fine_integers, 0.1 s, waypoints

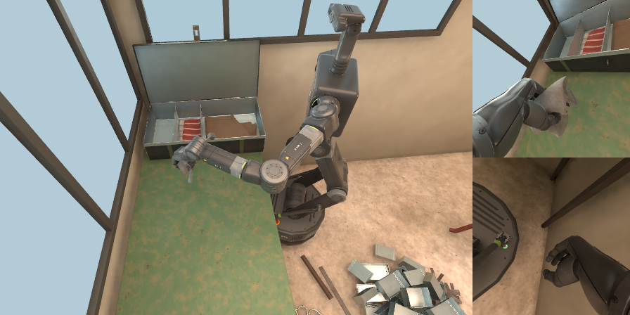R 67 -297 493, -27 -8 -96, 96 -4 -27, 16, tips 15 31 125, 21 62 126, 4 62 125, -13 62 122, -27 65 110. L 541 413 1034, 0 -1 -100, -92 39 0, 16, tips 16 -27 125, 21 -59 127, 4 -57 126, -13 -51 122, -28 -52 109. Base. Camera 139 1035 1933, 17 -62 -77, -96 -27 0
6666,-29726,49338,-21361,-20837,3816,1589,1529,3134,12453,2108,6213,12551,377,6233,12548,-1266,6238,12170,-2727,6450,10958,54064,41323,103447,17261,-26202,57,1629,1638,-2683,12533,2088,-5890,12671,353,-5733,12554,-1283,-5114,12190,-2806,-5218,10905,0,0,0

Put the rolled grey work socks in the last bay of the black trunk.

6727,-29721,49331,-21420,-20883,3843,1575,1483,3067,12417,2105,6198,12547,384,6266,12535,-1268,6234,12173,-2783,6466,10957,54106,41361,103417,17123,-26277,14,150,1494,-3385,12386,2069,-5462,12555,369,-5554,12472,-1300,-5082,12108,-2784,-5299,10903,1382,587,-639
